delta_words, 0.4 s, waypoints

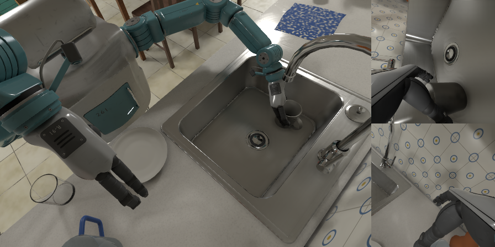R -159 313 102, 0 100 0, 70 0 -71, 96, tips 15 -12 123, 21 106 124, 4 106 125. L 286 698 433, 53 84 -12, 22 -1 98, 96, tips 15 12 123, 21 -106 124, 4 -106 125. Camera 1520, -12 86 50, 99 14 0

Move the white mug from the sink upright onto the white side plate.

R right 0 L right 5 down 29 tipaway 0
